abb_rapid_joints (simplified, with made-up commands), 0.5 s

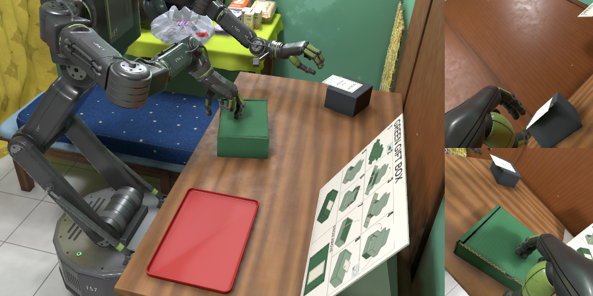R joints 80 36 -96 121 42 -76 80, 437 -62 884, -2 -1 -100, 97 22 -3, 65, tips 15 7 124, 24 87 125, 6 87 125, -10 41 66, -21 39 60. L joints 50 53 -75 78 -81 -27 144, 668 302 899, 83 -10 -55, -52 24 -82, 24, tips 15 -27 124, 24 -67 125, 6 -67 125, -10 -41 66, -21 -39 60. Torso joints 407. Base. Camera 761 -1262 1615, -21 79 -57, 96 27 2
T_ROB_R: MoveAbsJ [80.0,35.6,-95.9,121.1,41.6,-76.3,79.7], v10, fine, tool0;
T_ROB_R: g_MoveTo 65.3;
T_ROB_R: Set_thumb [15.1,6.6,124.3];
T_ROB_R: Set_index [23.7,86.9,125.4];
T_ROB_R: Set_middle [6.2,87.0,125.3];
T_ROB_R: Set_ring [-10.0,40.5,65.9];
T_ROB_R: Set_little [-21.5,39.4,59.6];
T_ROB_L: MoveAbsJ [50.4,52.8,-74.8,78.1,-80.6,-27.3,144.4], v10, fine, tool0;
T_ROB_L: g_MoveTo 24.3;
T_ROB_L: Set_thumb [15.2,-27.3,124.1];
T_ROB_L: Set_index [23.8,-66.5,125.1];
T_ROB_L: Set_middle [6.4,-66.6,125.1];
T_ROB_L: Set_ring [-9.9,-40.5,65.8];
T_ROB_L: Set_little [-21.3,-39.0,59.8];
Set_torso [407.1];
Set_base [0.0,0.0,0.0];

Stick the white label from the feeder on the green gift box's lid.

T_ROB_R: MoveAbsJ [84.9,44.7,-93.1,119.7,52.2,-64.4,56.8], v150, fine, tool0;
T_ROB_R: g_MoveTo 31.8;
T_ROB_R: Set_thumb [15.2,24.4,124.4];
T_ROB_R: Set_index [23.7,68.4,125.5];
T_ROB_R: Set_middle [6.1,70.7,125.3];
T_ROB_R: Set_ring [-10.1,40.6,65.7];
T_ROB_R: Set_little [-21.2,39.5,59.7];
T_ROB_L: MoveAbsJ [53.4,40.5,-77.8,59.1,-95.1,-31.1,160.5], v200, fine, tool0;
T_ROB_L: g_MoveTo 23.0;
T_ROB_L: Set_thumb [15.3,-29.2,124.1];
T_ROB_L: Set_index [23.8,-64.5,125.1];
T_ROB_L: Set_middle [6.4,-64.1,125.1];
T_ROB_L: Set_little [-20.6,-39.1,59.9];
Set_base [-0.1,0.0,0.0];
